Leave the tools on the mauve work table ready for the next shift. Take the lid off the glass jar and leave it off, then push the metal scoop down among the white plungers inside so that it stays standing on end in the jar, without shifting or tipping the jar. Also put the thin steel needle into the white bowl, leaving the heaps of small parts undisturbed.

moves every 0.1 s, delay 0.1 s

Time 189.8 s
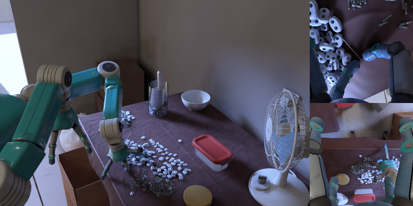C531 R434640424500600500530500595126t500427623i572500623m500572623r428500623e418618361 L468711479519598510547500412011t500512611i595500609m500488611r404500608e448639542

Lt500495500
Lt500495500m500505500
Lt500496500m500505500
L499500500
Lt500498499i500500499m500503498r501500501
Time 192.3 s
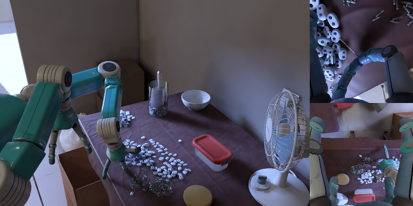C531 R434640424500600500530500595126t500427623i572500623m500572623r428500623e418618361 L466709477519598510547500412000t500504611i580500619m500494611r417500618e449639541

L498489499i503500498m500504498r497500499
hold
Li501500499r499500499
Lr498500498
Li501500499
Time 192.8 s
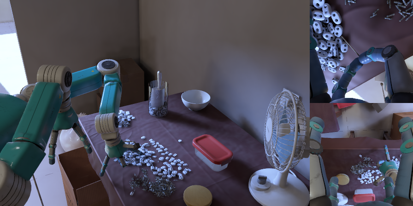C531 R434640424500600500530500595126t500427623i572500623m500572623r428500623e418618361 L466704476519598510547500412000t500504611i585500617m500494611r414500617e449636541

Lr499500500
hold
hold
Lr498500498
hold
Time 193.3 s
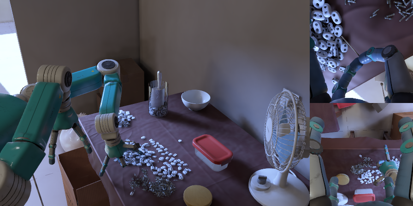C531 R434640424500600500530500595126t500427623i572500623m500572623r428500623e418618361 L466704476519598510547500412000t500504611i586500616m500494611r413500616e449636541

hold
hold
Lr496500497
hold
hold
